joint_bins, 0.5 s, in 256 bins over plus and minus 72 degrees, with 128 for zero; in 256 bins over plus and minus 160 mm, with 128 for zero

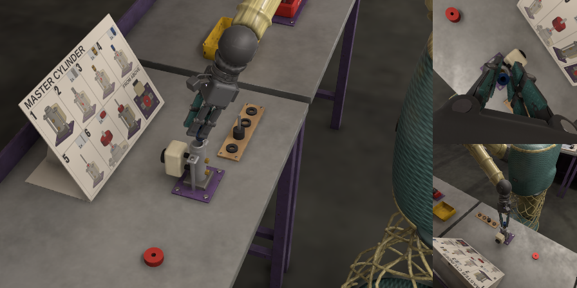R joints 132 5 61 110 103 43 59, 619 240 191, 31 26 -91, 64 -77 0, 21. Torso joints 609. Base. Camera 46 1307 1227, 33 -67 -67, -90 -44 0

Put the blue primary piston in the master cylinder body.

126 126 125 128 124 125 131 86 128 128 128 128
